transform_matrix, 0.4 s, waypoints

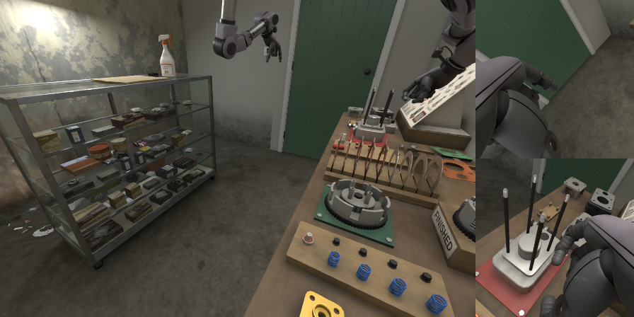R 349 -406 988, -24 23 -94, 86 51 -9, 24, tips 15 18 109, 23 70 110, 5 44 74, -11 40 66, -27 38 59. L 430 315 1120, 0 0 -100, -100 0 0, 71, tips 15 12 123, 26 -104 124, 5 -44 75, -11 -40 66, -27 -38 60. Base. Camera -657 -512 1143, 61 64 -46, 72 -69 1
right matrix: -0.456 0.857 -0.239 0.349 0.831 0.506 0.230 -0.406 0.318 -0.094 -0.943 0.988; gripper: 0.024; thumb: 0.015 0.018 0.109; index: 0.023 0.070 0.110; middle: 0.005 0.044 0.074; ring: -0.011 0.040 0.066; little: -0.027 0.038 0.059
left matrix: 0.000 -1.000 0.001 0.430 -1.000 0.000 0.004 0.315 -0.004 -0.001 -1.000 1.120; gripper: 0.071; thumb: 0.015 0.012 0.123; index: 0.026 -0.104 0.124; middle: 0.005 -0.044 0.075; ring: -0.011 -0.040 0.066; little: -0.027 -0.038 0.060
base: 0.000 0.000 0.000

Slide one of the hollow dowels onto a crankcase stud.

right matrix: -0.534 0.787 -0.308 0.288 0.750 0.610 0.257 -0.404 0.390 -0.093 -0.916 0.879; gripper: 0.015; thumb: 0.016 0.026 0.108; index: 0.022 0.065 0.110; ring: -0.011 0.040 0.067
left matrix: 0.000 -1.000 0.001 0.430 -1.000 0.000 0.003 0.315 -0.003 -0.001 -1.000 1.120; gripper: 0.072; middle: 0.005 -0.044 0.074; little: -0.027 -0.038 0.059
